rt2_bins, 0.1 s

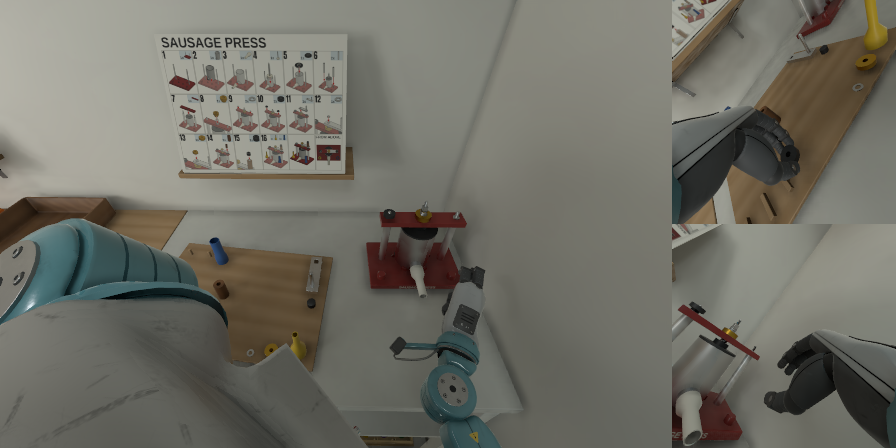R 497 129 157, 77 34 -54, 55 6 83, 40, tips 15 19 124, 21 74 125, 4 74 125. L 33 507 44, 0 0 -100, -94 -34 0, 21, tips 15 -30 124, 24 -66 125, 6 -65 125. Base. Head 47 42. Camera 91 61 627, 50 54 -67, 74 -68 0

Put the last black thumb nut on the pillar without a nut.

0 128 128 128 128 128 128 148 128 128 128 128 128 128 128 128 128 141 124 132 128 128 128 239 128 128 128 128 128 128 128 128 128 128 128 128 128 128
